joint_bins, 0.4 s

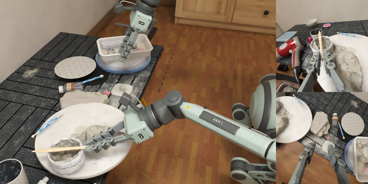R joints 81 3 -79 57 63 -73 33, 746 76 517, 40 15 -91, 35 -94 0, 40. L joints 40 52 -58 91 -2 -56 83, 721 406 427, 81 37 -47, 41 -91 0, 9. Torso joints 17. Camera 475 809 972, 23 -75 -63, -96 -28 -1

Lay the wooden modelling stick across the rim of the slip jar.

128 128 128 128 128 128 128 89 128 128 128 128 128 128 128 70 128
